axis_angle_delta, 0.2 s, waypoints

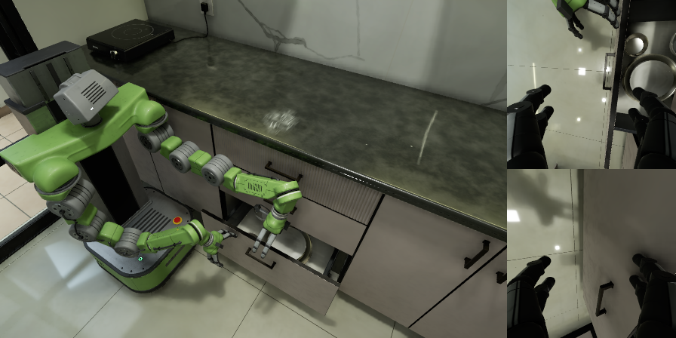R 490 82 356, 20 39 -90, -8 92 39, 121, tips 18 -68 147, 18 69 146, -18 69 147, -18 -68 146. L 681 119 547, -14 -21 -97, -3 98 -21, 121, tips 18 69 146, 18 -68 147, -18 -69 147, -18 69 147. Camera 943 -399 1515, -37 59 -71, 85 53 0

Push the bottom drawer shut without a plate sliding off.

right position: 0.1 4.9 0.0; rotation: 0.81 -0.33 0.49 0.4; gripper: 12.6; thumb: 0.0 0.1 0.0; index: 0.0 0.5 -0.2; middle: 0.0 0.3 -0.2; ring: 0.0 0.0 0.0
left position: 0.0 0.0 0.0; gripper: 12.1; index: 0.0 0.0 0.0; middle: 0.0 0.0 0.0; ring: 0.0 0.0 0.0
